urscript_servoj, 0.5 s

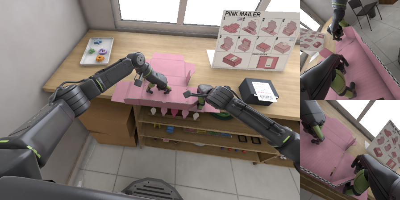R joints 45 39 -62 104 20 -70 60, 533 -163 817, 10 0 -99, 99 0 10, 25, tips 17 19 107, 16 74 107, 6 44 74, -10 40 66, -22 39 60. L joints 60 16 -63 56 86 -65 -58, 562 34 803, 2 0 -100, -10 100 0, 35, tips 14 -12 110, 15 -81 111, 6 -44 74, -10 -40 66, -21 -39 59. Torso joints 408. Base. Head 8 53. Camera 90 11 1369, 60 8 -80, 14 -99 0
servoj([0.7781, 0.6855, -1.0741, 1.8085, 0.3562, -1.2222, 1.0443]) # right
rq_move(188) # right
set_thumb([0.017, 0.019, 0.107]) # right
set_index([0.016, 0.074, 0.107]) # right
set_middle([0.006, 0.044, 0.074]) # right
set_ring([-0.010, 0.040, 0.066]) # right
set_little([-0.022, 0.039, 0.060]) # right
servoj([1.0485, 0.2744, -1.0919, 0.9790, 1.5084, -1.1348, -1.0126]) # left
rq_move(162) # left
set_thumb([0.014, -0.012, 0.110]) # left
set_index([0.015, -0.081, 0.111]) # left
set_middle([0.006, -0.044, 0.074]) # left
set_ring([-0.010, -0.040, 0.066]) # left
set_little([-0.021, -0.039, 0.059]) # left
set_torso([0.408])
set_base([0.000, 0.000, 0.0000])
set_head([0.1412, 0.9241])

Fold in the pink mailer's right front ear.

servoj([0.8005, 0.6595, -1.0739, 1.7707, 0.3769, -1.2312, 1.0222]) # right
rq_move(191) # right
set_thumb([0.017, 0.020, 0.106]) # right
set_little([-0.021, 0.039, 0.059]) # right
servoj([1.0368, 0.2545, -1.1109, 0.9393, 1.4921, -1.1284, -1.0227]) # left
rq_move(143) # left
set_thumb([0.017, -0.012, 0.110]) # left
set_index([0.013, -0.094, 0.115]) # left
set_base([0.000, 0.000, -0.0002])
set_head([0.1429, 0.9219])
